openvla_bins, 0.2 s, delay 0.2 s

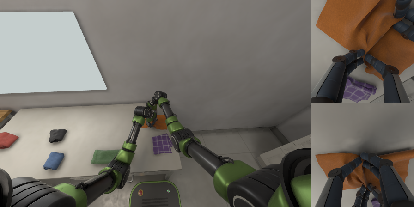R -28 94 948, 2 66 75, 100 4 -6, 0, tips 0 -9 145, 12 5 147, -12 7 147. L -30 173 878, -2 66 75, 82 -42 39, 0, tips 0 15 146, 12 -2 146, -12 -1 147. Base. Head -3 49. Camera 1600, 0 -66 -75

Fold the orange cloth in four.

129 120 119 128 128 128 0 128 128 128 128 128 128 128 128 128 128 120 119 128 128 128 0 128 128 128 128 128 128 128 128 128 128 128 128 128 128
